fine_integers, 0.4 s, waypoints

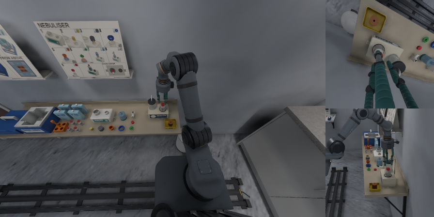R 598 148 193, 4 1 -100, -90 43 -3, 46. Camera 15 167 841, 61 -2 -79, -3 -100 0
59845,14826,19255,-16490,26246,-217,4582

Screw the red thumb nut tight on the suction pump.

55655,13269,24855,-17049,23741,-876,4585
